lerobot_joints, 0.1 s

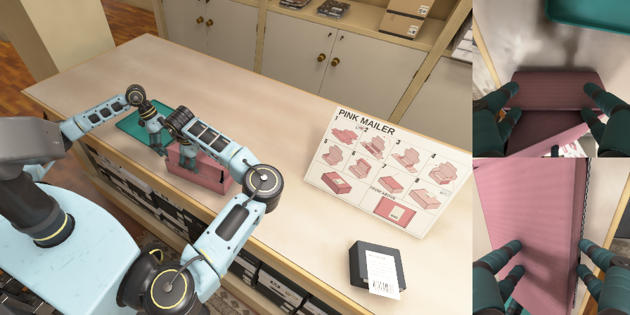R joints 94 18 -88 95 -99 90 76, 487 -1 1008, 24 0 -97, -97 -1 -24, 69, tips 18 -44 131, 19 41 132, -19 41 131, -19 -44 131. L joints 62 43 -53 90 -89 88 41, 521 144 979, 1 -48 -88, 100 1 0, 79, tips 18 48 131, 19 -48 131, -19 -48 131, -19 48 131. Torso joints 693. Base. Camera 9 -379 1701, 60 28 -75, 45 -89 2
{"right_j1.pos": 94.3, "right_j2.pos": 17.6, "right_j3.pos": -88.2, "right_j4.pos": 94.6, "right_j5.pos": -99.0, "right_j6.pos": 89.5, "right_j7.pos": 76.2, "right_grip.pos": 62, "right_thumb_x.pos": 18.3, "right_thumb_y.pos": -43.7, "right_thumb_z.pos": 131.1, "right_index_x.pos": 18.6, "right_index_y.pos": 41.2, "right_index_z.pos": 131.7, "right_middle_x.pos": -18.6, "right_middle_y.pos": 41.2, "right_middle_z.pos": 131.0, "right_ring_x.pos": -18.6, "right_ring_y.pos": -43.7, "right_ring_z.pos": 131.0, "left_j1.pos": 62.1, "left_j2.pos": 42.9, "left_j3.pos": -53.0, "left_j4.pos": 89.9, "left_j5.pos": -88.9, "left_j6.pos": 87.7, "left_j7.pos": 40.6, "left_grip.pos": 71, "left_thumb_x.pos": 18.2, "left_thumb_y.pos": 47.6, "left_thumb_z.pos": 131.4, "left_index_x.pos": 18.6, "left_index_y.pos": -47.8, "left_index_z.pos": 131.0, "left_middle_x.pos": -18.6, "left_middle_y.pos": -48.1, "left_middle_z.pos": 131.0, "left_ring_x.pos": -18.6, "left_ring_y.pos": 48.2, "left_ring_z.pos": 130.9, "t1.pos": 692.8, "forward.pos": 0.0, "left.pos": 0.0, "turn_left.pos": 0.0}

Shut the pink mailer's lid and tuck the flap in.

{"right_j1.pos": 92.4, "right_j2.pos": 14.6, "right_j3.pos": -86.4, "right_j4.pos": 84.6, "right_j5.pos": -90.9, "right_j6.pos": 93.2, "right_j7.pos": 69.4, "right_grip.pos": 47, "right_thumb_x.pos": 18.3, "right_thumb_y.pos": -35.2, "right_thumb_z.pos": 131.1, "right_index_x.pos": 18.6, "right_index_y.pos": 32.9, "right_index_z.pos": 131.1, "right_middle_x.pos": -18.6, "right_middle_y.pos": 32.8, "right_middle_z.pos": 131.0, "right_ring_x.pos": -18.6, "right_ring_y.pos": -32.2, "right_ring_z.pos": 131.0, "left_j1.pos": 61.9, "left_j2.pos": 42.7, "left_j3.pos": -53.6, "left_j4.pos": 89.9, "left_j5.pos": -89.6, "left_j6.pos": 87.6, "left_j7.pos": 40.7, "left_grip.pos": 71, "left_thumb_x.pos": 18.2, "left_thumb_y.pos": 47.7, "left_thumb_z.pos": 131.3, "left_index_x.pos": 18.6, "left_index_y.pos": -48.1, "left_index_z.pos": 131.0, "left_middle_x.pos": -18.6, "left_middle_y.pos": -49.4, "left_middle_z.pos": 131.2, "left_ring_x.pos": -18.6, "left_ring_y.pos": 46.9, "left_ring_z.pos": 131.2, "t1.pos": 692.0, "forward.pos": 0.0, "left.pos": 0.0, "turn_left.pos": 0.0}
